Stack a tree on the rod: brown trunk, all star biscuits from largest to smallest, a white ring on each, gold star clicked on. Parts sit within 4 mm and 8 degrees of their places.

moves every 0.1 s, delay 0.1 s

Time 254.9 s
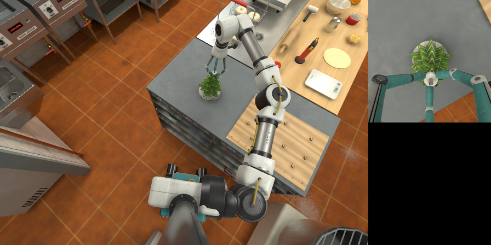C568 R540700409500600500479500402022t500485700i517510700m485509700e579640329

Rt500498500i501501500m498501500
Rt500498500i502501500m498501500
Rt500493500i505503500m496503500
Ri503502500m496502500
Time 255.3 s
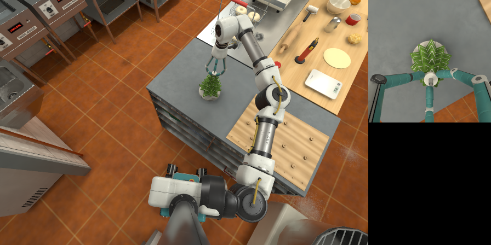C568 R540700409500600500479500402027t500482700i518511700m483510700e580640329

Ri501500500
Rt500498500
Rt500499500
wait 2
R503488494t500496500i504502500m496502500
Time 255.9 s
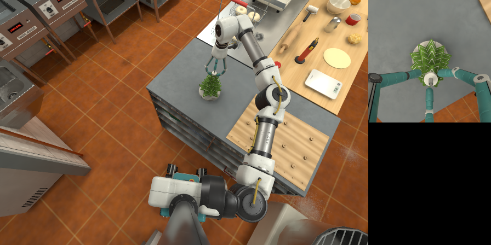C568 R540700409500600500479500402036t500475700i521512700m479512700e580640329

R509479489
R523478476500499500500
R535485463t500499500m499501500
R542496452499497501500t500498500i502501500m499501500
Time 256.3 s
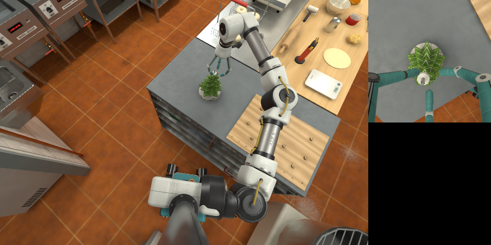C569 R545695404500600500480500402044t500472700i525514700m475514700e585638327

R541505446499495501500
R537513443498492502500
R533516443498491502500e553512457
R531517442497490502500
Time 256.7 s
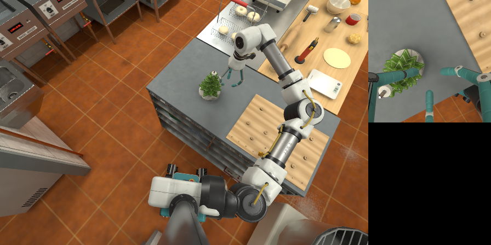C568 R560698384498600500488500401048t500470700i527515700m474515700e610641311

R531517442497490502500
R531517442497490502500
R532518443497491502500
R532518443497491502500
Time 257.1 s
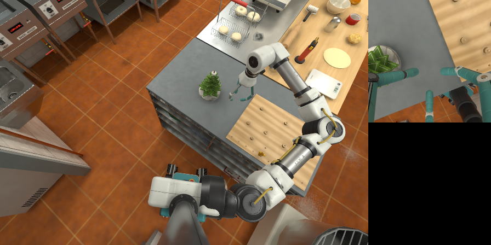C568 R571704364496600497500497400048t500470700i527515700m474515700e625646294

R532518442497491502500
R531517442498490502500
R531517442498490502500
R531517442498490502500
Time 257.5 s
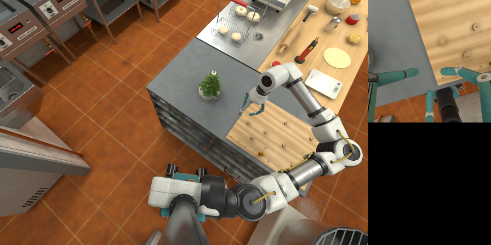C568 R581710347495600495510496401048t500470700i527515700m474515700e633649280

R532518443497491502500
R532518443497491501500
R532518443497491501500
R532517442498490502500
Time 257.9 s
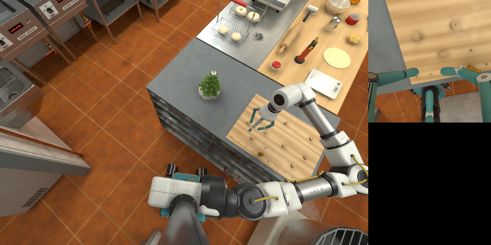C568 R594717324493599491522493403048t500470700i527515700m474515700e640651252

R531517443498490502500
R531519444498491502500
R529521447498491501500
R522526459498493501500
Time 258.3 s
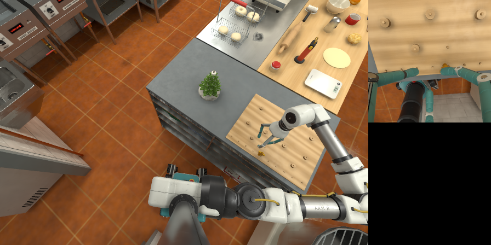C568 R604723308492599489532492406048t500470700i527515700m474515700e641651235

R514527472
R506520486
R502510494500499500500
hold
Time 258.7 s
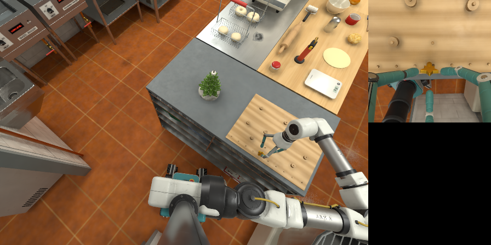C568 R609732298492599487537491408048t500470700i527515700m474515700e639649223

hold
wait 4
R499499500
R499499501
hold
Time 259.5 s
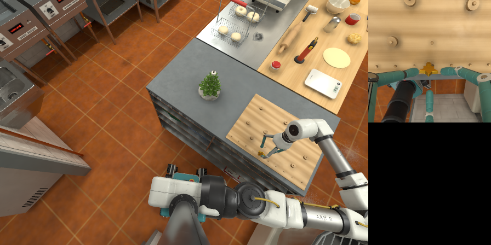C568 R609732298492599487537491408048t500470700i527515700m474515700e639649222

hold
hold
R498507499
R498516499499501500500
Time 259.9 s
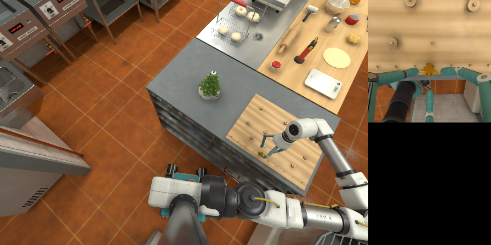C568 R609732299492599487537492408048t500470700i527515700m474515700e639649223

R498524499
R499526499
R499525500500501500500
R498523499
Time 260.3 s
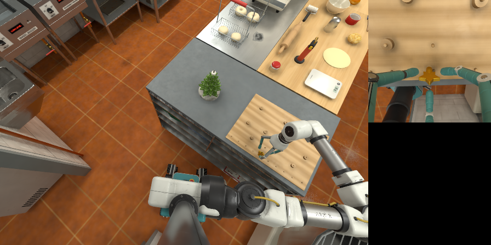C568 R609740298491599486537490407048t500470700i527515700m474515700e639650225

R498520499
R499517499
R499510499
hold
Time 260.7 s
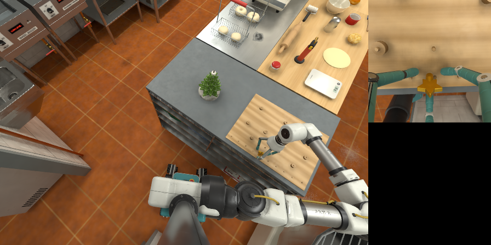C568 R609748298491599486536490407048t500470700i527515700m474515700e640651226

hold
Rt500503500i497498500m503498500
Rt500505500i495497500m505497500
Rt500505500i495497500m505497500
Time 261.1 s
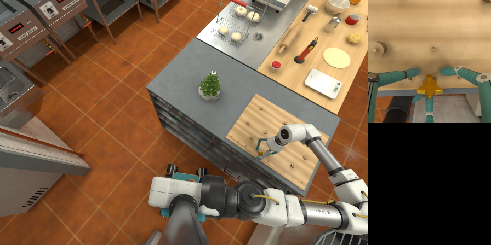C568 R609748298491599486536491407044t500472700i525514700m476514700e640651227

Rt500505500i495497500m505497500
Rt500505500i495497500m505497500
Rt500505500i495497500m505497500
Rt500505500i495497500m505497500
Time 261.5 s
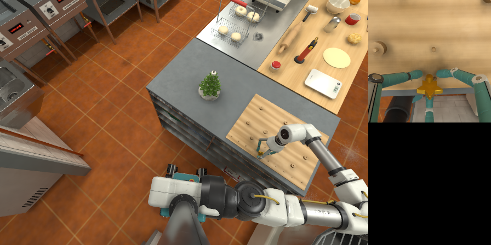C568 R609748298491599487536491407028t500479700i518510700m483510700e640651227

Rt500505500i495497500m505497500
Rt500505500i495497500m505497500
Rt500505500i495497500m506497500
Rt500505500i495497500m506497500
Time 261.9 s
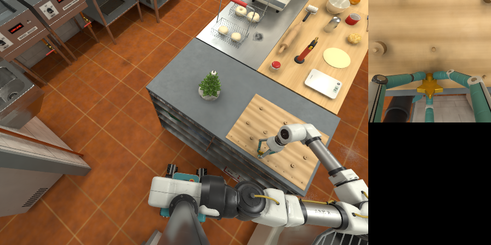C568 R609748298491599487536491407014t500486700i512506700m489506700e640651227

Rt500502499i496498498m504498498
Rt500506498i491495496m509495496
Rt500507497i490494495m510494495
hold
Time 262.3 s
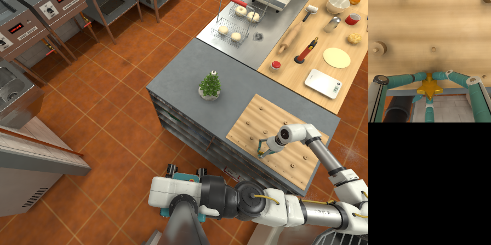C568 R609748298491599487536491407012t500487700i510506700m490506700e640651227

Ri491495497
hold
hold
R499486500
R497472502
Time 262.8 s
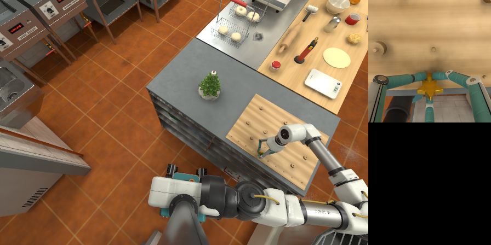C568 R609748298491599486536491407011t500487699i510506700m490506700e640651226

R490461513
R482458525499500500500
R474461539
R470465547498500500500
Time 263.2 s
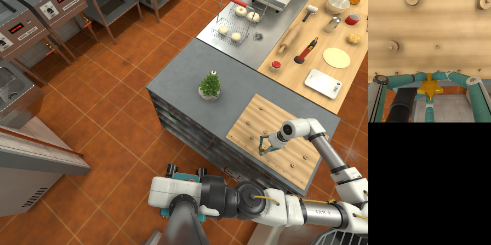C568 R606738303491599487536491407011t500487699i510506700m490506700e640651230

R467468550
R466469550499500500500e497499563
R466469551
R466468551499500500500
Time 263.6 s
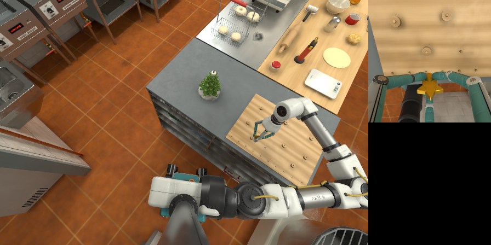C568 R596726319491598485536489407011t500487699i510506700m490506700e640653250

R466469550
R466470550499500501500
R466470550
R466469550e477489553
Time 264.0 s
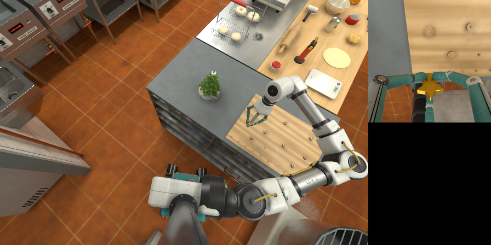C568 R585716337490598483536488408011t500487699i510506700m490506700e636651272

R467469550500500500500
R467469550500500500500
R466469550
R466469550500500500500
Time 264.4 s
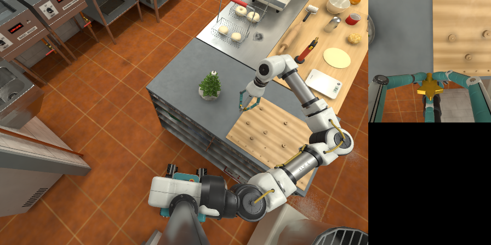C568 R574706354490598482536487408011t500487699i510506700m490506700e626647292

R466470550500500500500m509493496
R466470550500500501500e455479545
R466471550e451475543
R466472551500500500500e446476540
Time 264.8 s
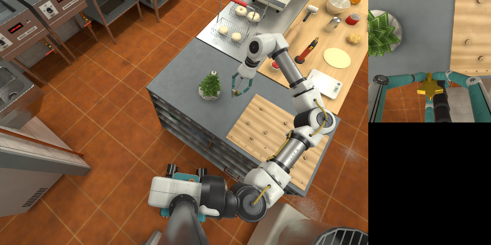C568 R561694374489597481536486408011t500487699i510506700m490505700e608639312

R465478553e439480539
R464484553e432487539
R466490551501500500500
R469496546
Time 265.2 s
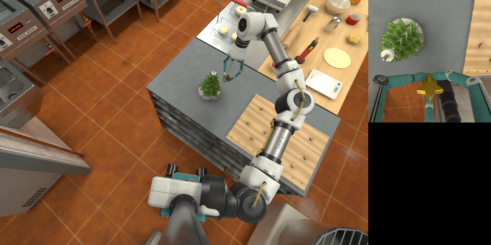C568 R551688390488597480536485408011t500487699i510506700m490505700e591634323

R473503540
R478510531
R485513521
R492510510
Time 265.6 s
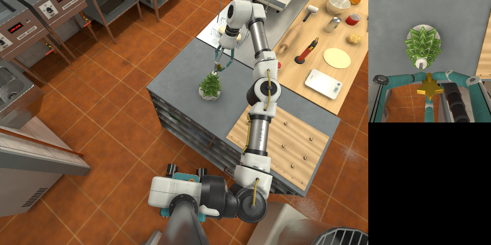C569 R541689406488597480537486408011t500487699i510506700m490505700e561635333

hold
hold
hold
hold
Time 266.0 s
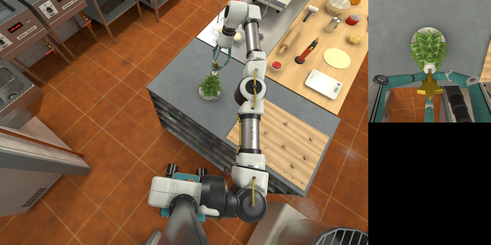C568 R541691409488597481537486408011t500487699i510506700m490505700e557635334

hold
hold
R501500498e479508503
R502498499e475509505
Re479508504
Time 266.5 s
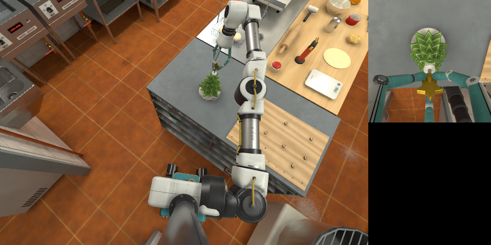C568 R541690409488597481537486408011t500487699i510506700m490505700e553636335

hold
R499499496
hold
hold
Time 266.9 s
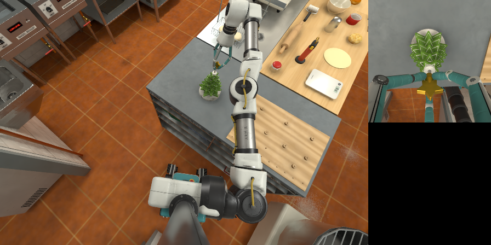C568 R541689410488597481537486408011t500487699i510506700m490505700e551636335

hold
Ri492495497m510495496
hold
hold
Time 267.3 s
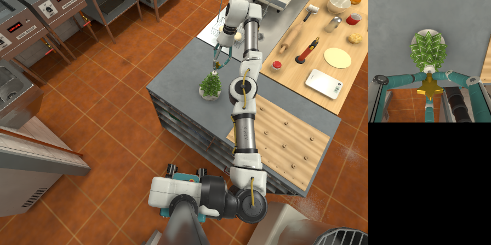C568 R541689410488597481537486408011t500487699i510506700m490505700e550636335

R499499495500504500500e519498498
R498499494500508500500
R499499493500512500500
R499499493500514500500
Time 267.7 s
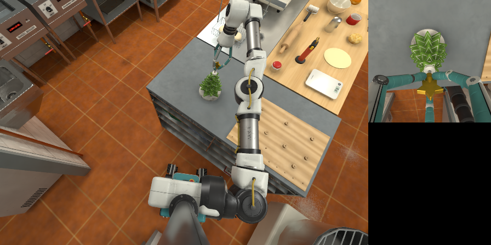C569 R541690409487597482529486405011t500487699i510505700m490506700e559634333

R498499494501514500500
R497500494501514500500
R497500495500514500500
R498499495500515500500
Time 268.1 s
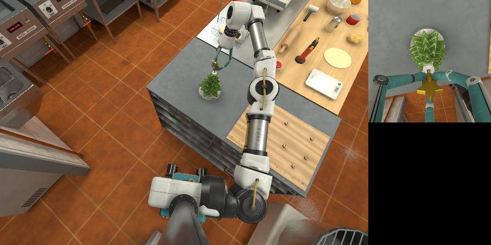C568 R541690408485598485515487402011t500487699i510505700m490506700e567632332

R497499496500514500500m509493496
R498498496500512500500
R498499496500508500500
hold
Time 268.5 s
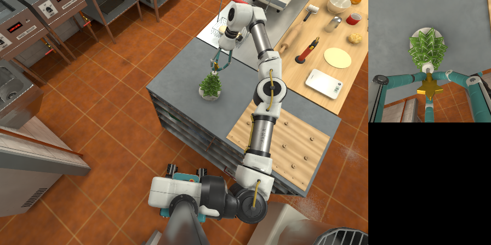C568 R540690407483598487499487401011t500487699i510505700m490505700e572631330

R498499498
hold
hold
hold
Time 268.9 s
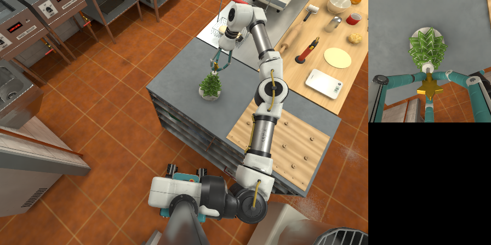C568 R540690407483598487497486401011t500487699i510505700m490505700e574631330

R499499498
hold
R500499497
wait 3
R498499498
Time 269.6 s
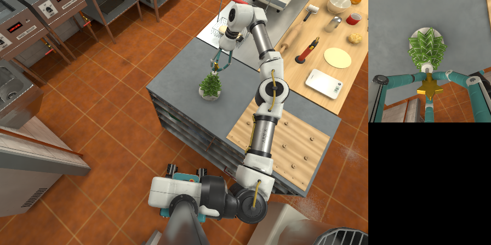C568 R540690407483598487497486401011t500487699i510505700m490505700e574631329

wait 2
R498500500
R498500502
R498501502
R499502501
R499504499
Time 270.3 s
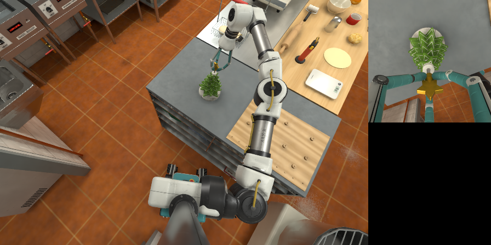C569 R540690408482598487497486401011t500487699i510505700m490505700e573632330

R499507498
R499508498
R499508498
R499506499
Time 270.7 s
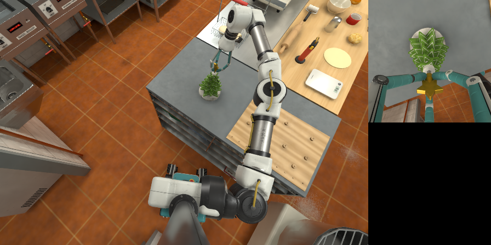C568 R540693408483598487497486401011t500487699i510506700m490505700e573633330

hold
hold
hold
hold
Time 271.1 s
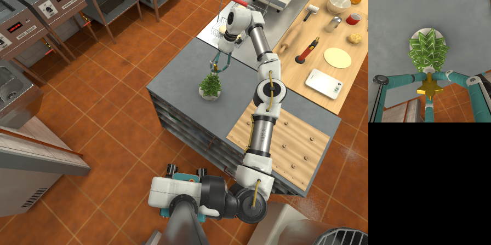C568 R540694408482598487497486401011t500487699i510506700m490505700e574634330

Rt500513495i483489492m519489491
Rt500522491i471482485m531482484
Rt500528488i464478479m537478478
Rm537477478
R499501498
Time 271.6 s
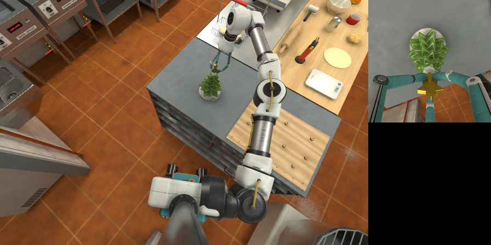C568 R540694408483598487497486401009t500489698i509506699m492506699e574634330

R499505498m535476478
R499507498
R499509499
R499511499
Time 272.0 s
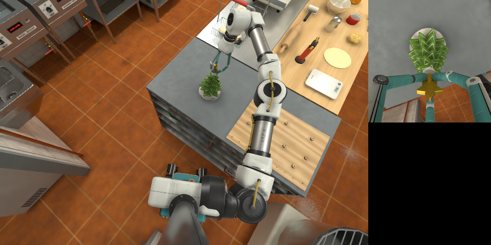C568 R540695408482598487497487401008t500489698i508506698m492506699e574634330

R499513499
R499513499i467477481m534474479
Ri466478481m535477480
hold
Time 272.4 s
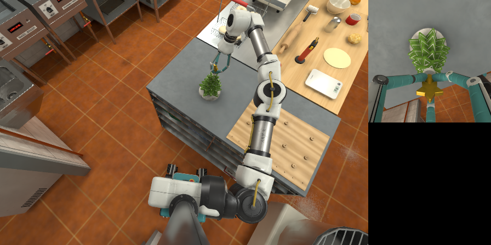C568 R541696409482598488497487401008t500489698i508506698m493507699e574635332

hold
R499506499
R499502499
R499498499
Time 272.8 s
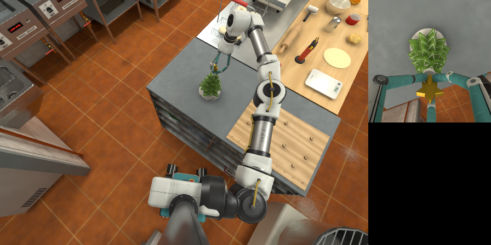C568 R541696409482598488497487401008t500489697i507507698m494508699e574635331

R499494498
hold
R499495498
hold
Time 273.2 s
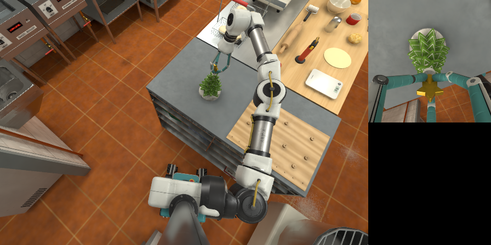C568 R540696408483598487497486401008t500489697i508507698m494508699e574634330

hold
R499497498t500520492i473483486m526481485
Rt500507498i491494497m509493496
Rt500499500i501500500m499500500
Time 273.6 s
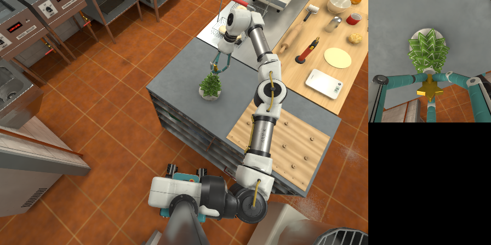C569 R540696408483598487497486401008t500489697i508507698m493508699e574634330

Rt500499500i501500500m499501500
Rt500499499i501501499m499501499
R498499498t500498499i501501499m499500499
Rt500494500i506503499m494502499
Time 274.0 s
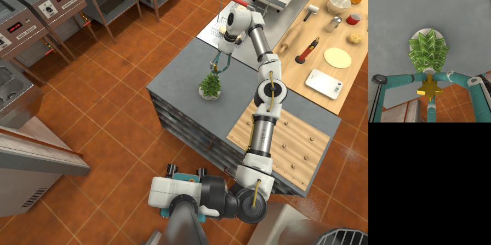C569 R540695408483598487497487401014t500487698i510508699m491510700e574634330

Rt500487502i512506501m485505500
Rt500483502i515507501m483506500
Rt500489501m489504500
Rt500496500m496501500
